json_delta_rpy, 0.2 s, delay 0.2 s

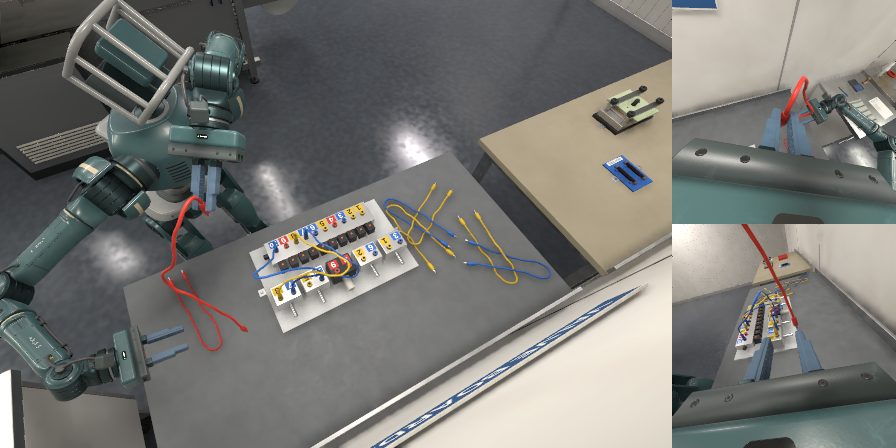R 440 -411 1147, 52 80 -29, 84 -55 0, 32. L 471 -214 1469, 33 -75 -56, -91 -41 1, 11. Base. Camera 814 -380 1955, -24 44 -87, 87 50 1

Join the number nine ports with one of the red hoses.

{"right": {"position": {"x": 16.6, "y": 18.0, "z": -10.3}, "rotation": {"roll": -0.3, "pitch": 0.1, "yaw": -0.7}}, "left": {"grip": 0.00}}
